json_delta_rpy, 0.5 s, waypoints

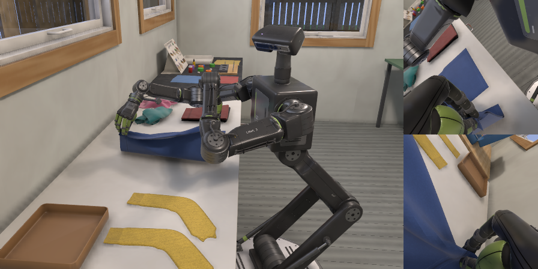R 657 -232 928, 33 4 -94, 30 94 15, 2, tips 15 34 125, 21 49 125, 9 51 127, -13 48 122, -27 49 109. L 273 -54 1008, 1 8 -100, 30 95 8, 0, tips 10 -43 124, 19 -54 125, 3 -56 125, -13 -50 122, -28 -51 109. Base. Camera 588 1320 1534, -17 -91 -38, -98 18 0

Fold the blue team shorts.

{"right": {"position": {"x": -12.8, "y": -37.2, "z": 15.3}, "rotation": {"roll": 2.5, "pitch": -1.7, "yaw": 0.5}, "grip": 0.00, "thumb": {"thumb_x": 4.3, "thumb_y": 38.3, "thumb_z": -19.4}, "index": {"index_x": -1.8, "index_y": -20.8, "index_z": -10.5}, "middle": {"middle_x": -3.9, "middle_y": -13.6, "middle_z": -7.4}, "ring": {"ring_x": 0.1, "ring_y": -0.4, "ring_z": -0.2}, "little": {"little_x": -0.4, "little_y": 0.8, "little_z": 0.0}}, "left": {"position": {"x": -22.4, "y": -66.5, "z": 35.9}, "rotation": {"roll": -0.6, "pitch": 0.1, "yaw": 0.1}, "thumb": {"thumb_x": 9.8, "thumb_y": -33.9, "thumb_z": -18.5}, "index": {"index_x": 1.2, "index_y": 19.1, "index_z": -8.9}, "middle": {"middle_x": 1.5, "middle_y": 12.6, "middle_z": -5.6}, "ring": {"ring_x": 0.5, "ring_y": 1.6, "ring_z": -0.2}, "little": {"little_x": 0.3, "little_y": 0.1, "little_z": -0.1}}, "base": {"forward": 0.3, "left": 0.5, "turn_left": 0.0}}
